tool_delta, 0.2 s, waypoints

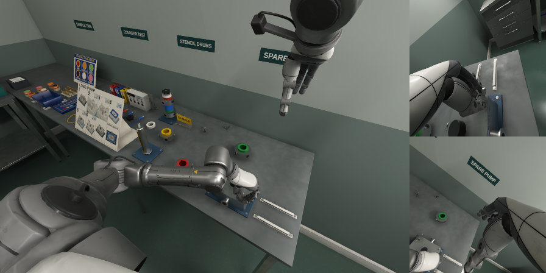R 200 211 382, 0 100 0, 52 0 85, 104, tips 9 -10 133, 25 112 135, 7 113 135, -11 113 131. L 154 627 348, 4 100 0, -100 4 4, 12, tips 16 -36 134, 26 -65 136, 7 -64 135, -11 -47 60. Base. Head 31 41. Camera 719, 0 66 75, 100 0 0

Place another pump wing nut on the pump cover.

R500500500 L500499495516499500501t500500500i500500500m500499500r500500500 B500500500
